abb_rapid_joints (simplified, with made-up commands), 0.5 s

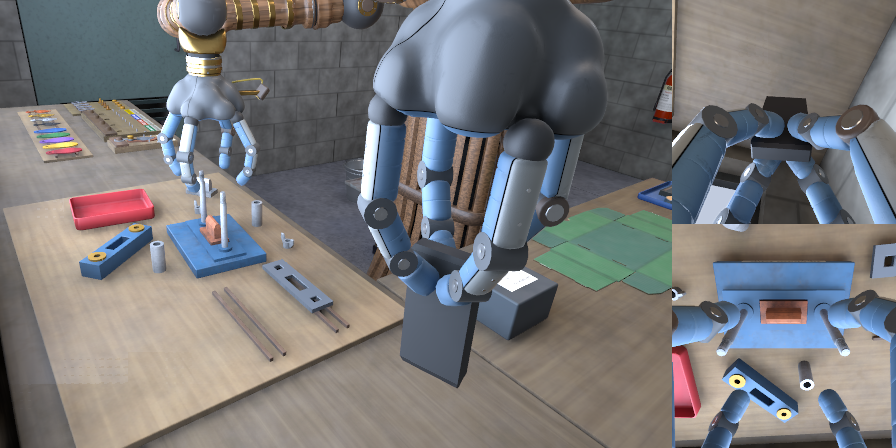R joints 20 83 -85 97 84 -96 36, 653 41 1038, 0 0 -100, 76 65 0, 107, tips 0 -63 179, 64 0 179, 0 63 179, -63 0 179. L joints 7 99 85 54 -94 -100 -91, 745 681 1193, 0 0 -100, -88 47 0, 17, tips 0 19 178, 17 3 177, -4 -18 178, -19 -4 177. Torso joints 355. Base. Camera 990 857 1362, -56 -70 -44, -80 60 7
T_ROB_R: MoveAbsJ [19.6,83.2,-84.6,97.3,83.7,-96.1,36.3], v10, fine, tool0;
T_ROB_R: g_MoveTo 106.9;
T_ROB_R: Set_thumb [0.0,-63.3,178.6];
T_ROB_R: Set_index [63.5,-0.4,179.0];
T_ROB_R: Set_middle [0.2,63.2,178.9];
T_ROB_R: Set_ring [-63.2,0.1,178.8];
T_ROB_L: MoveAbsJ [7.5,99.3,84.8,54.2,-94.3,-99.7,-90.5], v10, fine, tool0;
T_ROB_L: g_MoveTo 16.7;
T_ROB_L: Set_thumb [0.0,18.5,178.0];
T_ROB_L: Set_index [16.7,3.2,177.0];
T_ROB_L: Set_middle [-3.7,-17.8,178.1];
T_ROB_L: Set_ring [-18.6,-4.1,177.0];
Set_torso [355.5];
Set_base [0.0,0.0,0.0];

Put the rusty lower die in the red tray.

T_ROB_R: MoveAbsJ [20.2,78.5,-90.1,96.6,78.1,-91.0,35.0], v200, fine, tool0;
T_ROB_R: g_MoveTo 66.8;
T_ROB_R: Set_thumb [0.0,-41.8,178.6];
T_ROB_R: Set_index [41.6,-0.4,179.1];
T_ROB_R: Set_middle [0.2,41.7,179.0];
T_ROB_R: Set_ring [-42.2,0.1,178.9];
T_ROB_L: MoveAbsJ [7.4,99.2,84.8,54.4,-94.2,-99.6,-90.6], v10, fine, tool0;
T_ROB_L: g_MoveTo 1.9;
T_ROB_L: Set_thumb [-3.0,2.5,168.1];
T_ROB_L: Set_index [1.5,-10.6,167.9];
T_ROB_L: Set_middle [11.3,2.2,166.0];
T_ROB_L: Set_ring [-1.7,11.0,166.1];
Set_torso [358.7];
Set_base [0.2,0.1,0.0];
